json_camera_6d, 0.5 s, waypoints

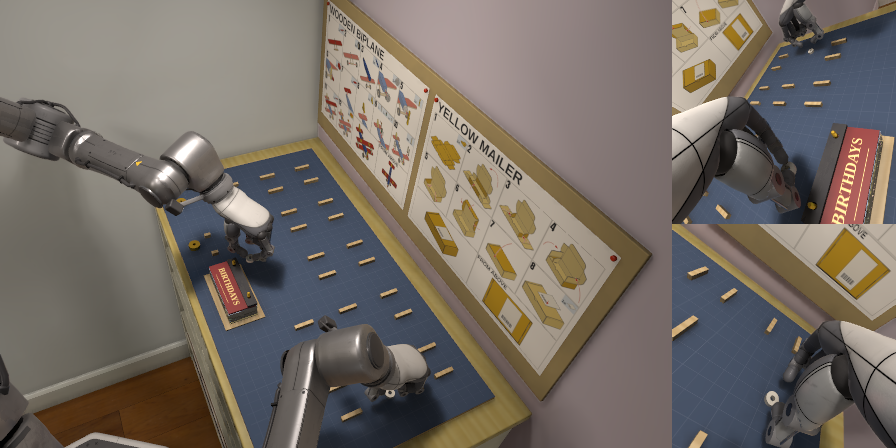R 98 286 906, -7 71 70, 89 -27 36, 15, tips 16 29 122, 18 73 123, 7 47 80, -11 44 71. L -171 65 1030, -6 71 70, -96 -23 15, 2, tips 18 -38 122, 19 -64 124, 7 -48 70, -11 -46 62. Base. Camera 868, 7 -71 -70
{"right": {"position": [0.098, 0.286, 0.906], "rotation": [-0.444, -0.652, 0.615, 0.893, -0.269, 0.360], "gripper": 0.015, "thumb": [0.016, 0.029, 0.122], "index": [0.018, 0.073, 0.123], "middle": [0.007, 0.047, 0.080], "ring": [-0.011, 0.044, 0.071]}, "left": {"position": [-0.171, 0.065, 1.030], "rotation": [-0.267, 0.662, -0.701, -0.961, -0.231, 0.149], "gripper": 0.002, "thumb": [0.018, -0.038, 0.122], "index": [0.019, -0.064, 0.124], "middle": [0.007, -0.048, 0.070], "ring": [-0.011, -0.046, 0.062]}, "base": [0.000, 0.000, 0.000]}

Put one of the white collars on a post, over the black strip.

{"right": {"position": [0.098, 0.286, 0.906], "rotation": [-0.444, -0.652, 0.615, 0.893, -0.269, 0.359], "gripper": 0.015, "thumb": [0.016, 0.029, 0.122], "index": [0.018, 0.073, 0.123], "middle": [0.007, 0.047, 0.080], "ring": [-0.011, 0.044, 0.071]}, "left": {"position": [-0.193, 0.045, 1.028], "rotation": [0.064, 0.706, -0.705, -0.996, -0.002, -0.093], "gripper": 0.000, "thumb": [0.017, -0.041, 0.121], "index": [0.020, -0.058, 0.122], "middle": [0.007, -0.048, 0.070], "ring": [-0.011, -0.046, 0.062]}, "base": [0.000, 0.000, 0.000]}
